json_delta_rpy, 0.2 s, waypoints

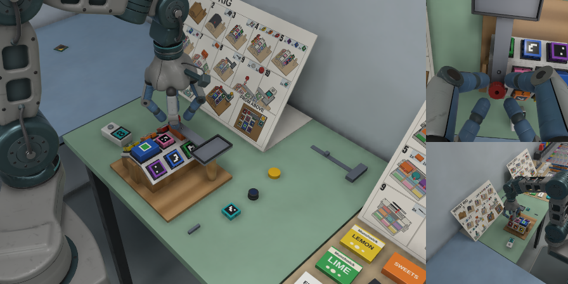R 471 110 124, 0 0 -100, -78 63 0, 36, tips 0 -28 157, 28 0 157, 0 28 157, -28 0 157. Base. Camera 16 -527 747, 49 55 -67, 74 -67 -1

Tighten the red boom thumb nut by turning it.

{"arm": {"position": {"x": 0.0, "y": 0.1, "z": -2.1}, "rotation": {"roll": 0.0, "pitch": 0.0, "yaw": 12.0}, "thumb": {"thumb_x": 0.0, "thumb_y": -0.9, "thumb_z": -0.1}, "index": {"index_x": 0.1, "index_y": 0.0, "index_z": 0.0}, "middle": {"middle_x": 0.0, "middle_y": 0.1, "middle_z": 0.0}, "ring": {"ring_x": 0.1, "ring_y": 0.0, "ring_z": 0.0}}}
